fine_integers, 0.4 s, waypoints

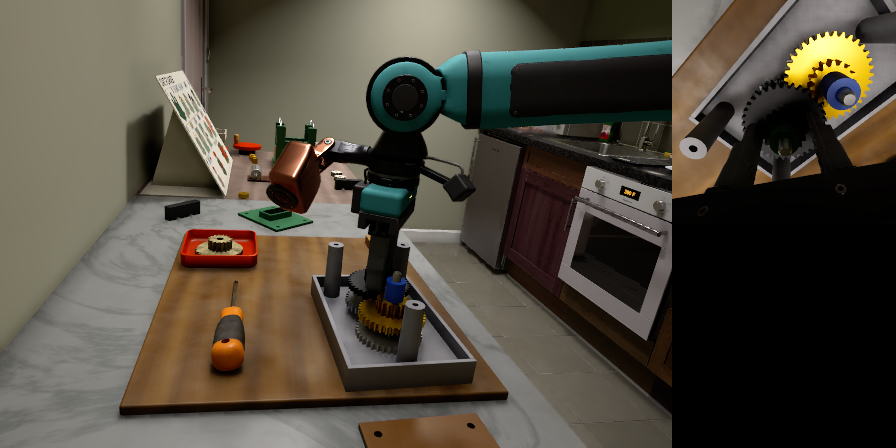R 714 -56 83, 0 0 -100, 30 95 0, 45. Camera 775 509 334, 0 -95 -32, -100 -4 9
71391,-5613,8325,4768,31027,40,4512

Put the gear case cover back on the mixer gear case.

71403,-5545,10068,4764,30997,-20,4682
